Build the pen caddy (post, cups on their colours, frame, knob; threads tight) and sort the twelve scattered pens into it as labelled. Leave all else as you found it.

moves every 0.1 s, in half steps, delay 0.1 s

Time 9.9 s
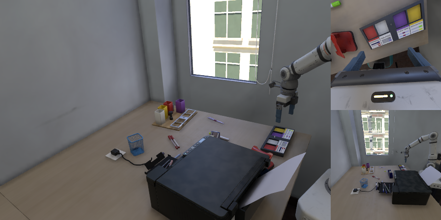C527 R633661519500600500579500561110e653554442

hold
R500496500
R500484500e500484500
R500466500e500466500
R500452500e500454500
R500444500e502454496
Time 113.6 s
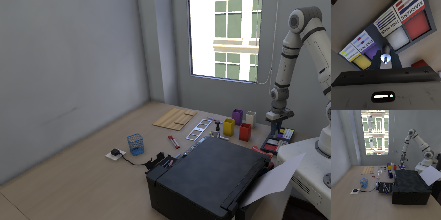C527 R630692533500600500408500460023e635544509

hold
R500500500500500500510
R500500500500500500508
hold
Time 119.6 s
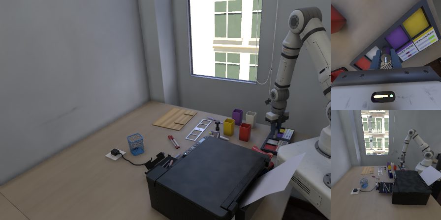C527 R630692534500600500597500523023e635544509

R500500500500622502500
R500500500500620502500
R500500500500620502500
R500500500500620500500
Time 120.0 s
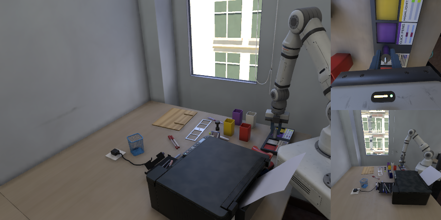C527 R630693534500600500582500443023e635544509

R500500500500620500500
R500500500500620502500
R500500500500620502500
R500500500500620502500
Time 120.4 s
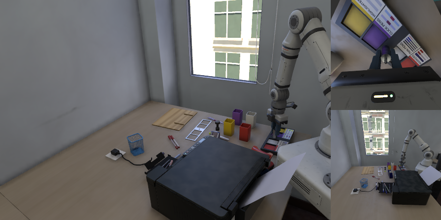C527 R630693534500600500512500401023e634544509

R500500500500620500500
R500500500500620500500
R500500500500620500500
R500500500500612500500
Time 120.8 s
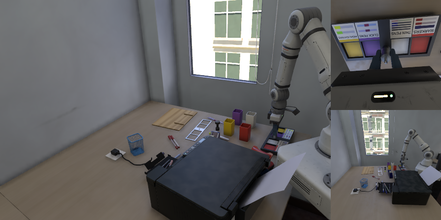C527 R630693534500600500434500425023e635544509

R500500500500574500500
R500500500500532500500
hold
hold
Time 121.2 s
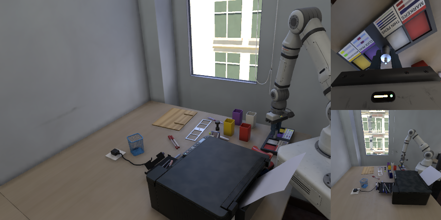C527 R630693534500600500408500460023e634544509

R500500500500498500510
R500500500500500500508
hold
hold
R500500500500492500500
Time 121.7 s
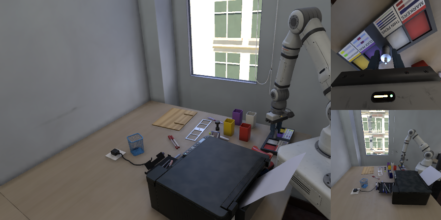C527 R630693534500600500408500460031e634544509

R500500500500456500500
R500500500500416500500
R500498500500394500500
R500498498500388500500
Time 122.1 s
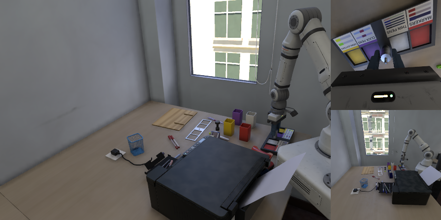C527 R630693534500600500430500428031e634544509

R500500498500388500500
R500500500500388500500
R500500500500388500500
R500500500500388500500
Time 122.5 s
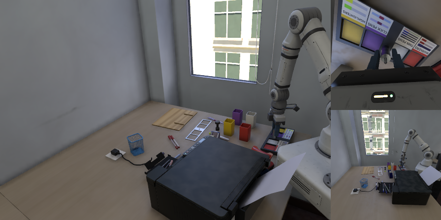C527 R630693534500600500501500400031e634544509

R500500500500388500500
R500500500500388500500
R500498500500388500500
R500498500502388500500
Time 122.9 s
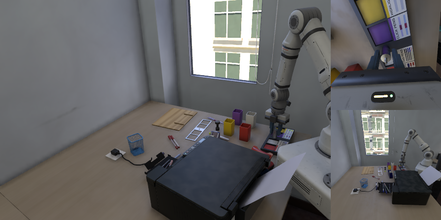C527 R630693533500600500571500430031e635544509

R500500500502388500500
R500500500500388498500
R500500500500388498500
R500500500500388498500
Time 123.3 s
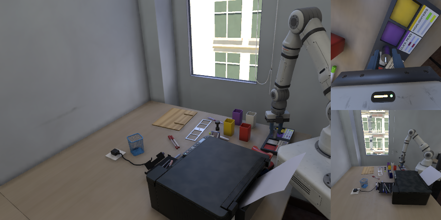C527 R630693534500600500600500500031e635544509

R500500498500388500500
R500500500500388500500
R500500500500388500500
R500500500500388498500
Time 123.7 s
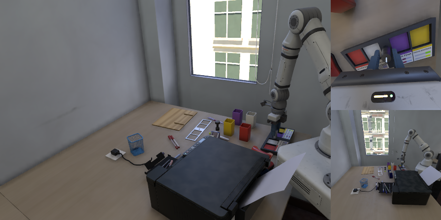C527 R630693534500600500571500571031e634544509

R500498500500388498500
R500498500500388500500
R502500500500388500500
R502500500500388500500
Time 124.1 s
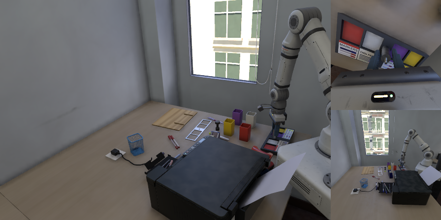C527 R630693534500600500500500600031e634544509

R500500500500388500500
R500498500500388500500
R500500500502388500500
R500500500502388500500
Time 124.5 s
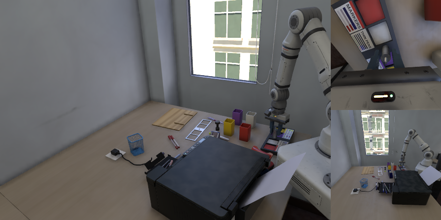C527 R630693534500600500430500571031e635544509

R500500500500388500500
R500500500500394498500
R500500500500432500500
R500500498500472500500
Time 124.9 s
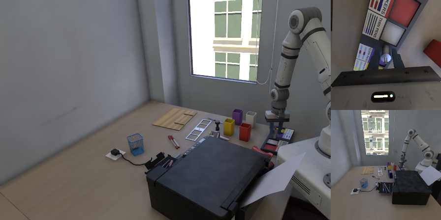C527 R630693534500600500400500504031e634544509

hold
R500498500500500500488
hold
hold
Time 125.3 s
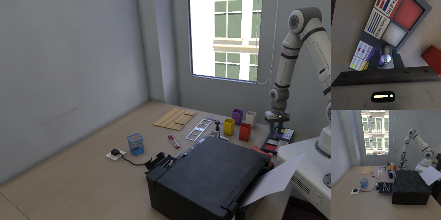C527 R630693533500600500400500499027e635544509

R500500500
R500500500500508500500
R500500500500546500495
R500500500500590500500
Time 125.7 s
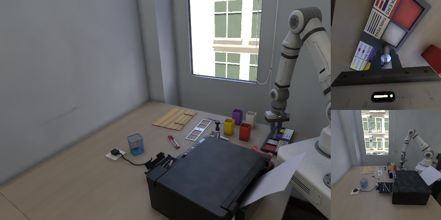C527 R630692533500600500400500504023e635544509

R500500500500614500500
R500500500500620500500
R500500500500620502500
R500500500500620502500
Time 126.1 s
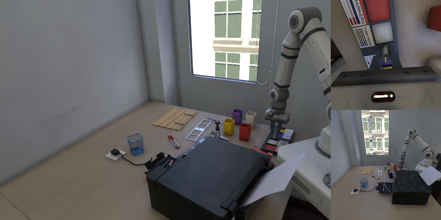C527 R630693533500600500432500573023e634544509

R500500500500620502500
R500500500500620500500
R500500500500620500500
R500500500500620500500
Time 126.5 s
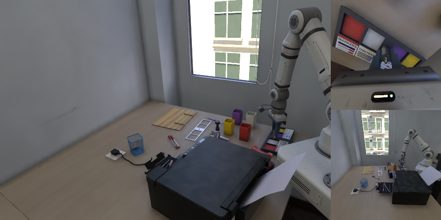C527 R630693534500600500508500600023e634544509

R500500500500620502500
R500500500500620502500
R500502500500620500500
R500502500500620500500
